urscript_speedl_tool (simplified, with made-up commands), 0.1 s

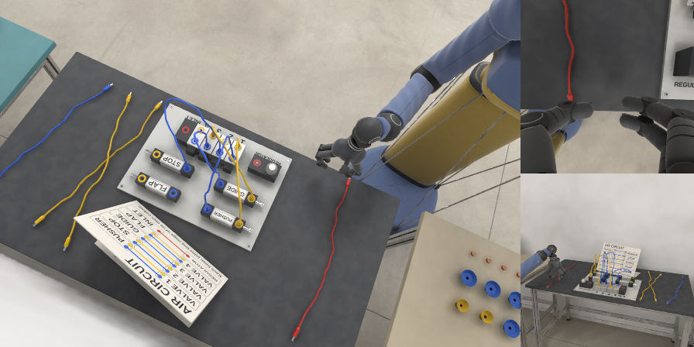R 383 1164 430, -10 99 -10, -90 -5 42, 40, tips 0 -32 158, 15 31 160, -15 31 160. Base. Camera 1251, 10 94 32, 99 -10 0

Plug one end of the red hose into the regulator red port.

speedl(in_tool([-0.036, -0.161, 0.079, 0.17, -0.39, -0.37]), a=5)
rq_move(188)
set_thumb([0.000, 0.000, 0.000])
set_index([0.000, 0.000, 0.000])
set_middle([0.000, 0.000, 0.000])
set_base([0.000, 0.000, 0.00])
